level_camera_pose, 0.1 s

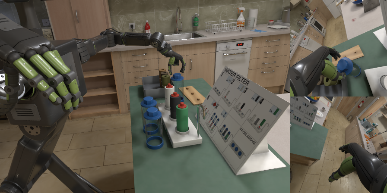R -179 132 310, 0 100 0, 98 0 -19, 96, tips 15 -12 123, 21 106 124, 4 106 125, -13 107 122, -28 104 102. L 149 402 1175, 1 100 -1, -92 0 -38, 58, tips 15 -10 124, 23 -83 125, 6 -83 126, -10 -41 66, -21 -39 60. Base. Camera 595, -4 42 91, 100 9 0
R455533327500600500598500481096t500500500i500500500m500500500r500500500l500500500 L537600544501600499408500462058t500500500i500500500m500500500r500500500l500500500 B500500500

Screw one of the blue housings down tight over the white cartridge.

L537604544501600499408501462058i500499500l500499499
